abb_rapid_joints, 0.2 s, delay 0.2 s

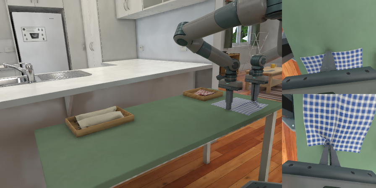R joints 55 57 -97 128 52 -74 -10, 381 -276 13, 0 1 -100, 100 -6 0, 6. L joints 81 6 -126 112 65 -60 23, 396 -16 13, 0 0 -100, 100 -6 0, 0. Torso joints 739. Base. Camera -260 1013 413, 82 -51 -25, -54 -84 -5
T_ROB_R: MoveAbsJ [55.1,57.1,-96.7,127.6,51.7,-74.4,-9.8], vmax, fine, tool0;
T_ROB_R: g_MoveTo 6.3;
T_ROB_L: MoveAbsJ [81.5,5.7,-126.0,112.3,65.1,-60.3,22.9], vmax, fine, tool0;
T_ROB_L: g_MoveTo 0.0;
Set_torso [738.7];
Set_base [0.0,0.0,0.0];

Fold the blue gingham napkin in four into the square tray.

T_ROB_R: MoveAbsJ [54.9,57.1,-96.8,127.4,51.5,-74.4,-9.7], vmax, fine, tool0;
T_ROB_R: g_MoveTo 4.5;
T_ROB_L: MoveAbsJ [81.8,5.4,-125.8,112.3,66.0,-60.6,22.7], vmax, fine, tool0;
T_ROB_L: g_MoveTo 45.0;
Set_base [0.0,0.1,0.0];
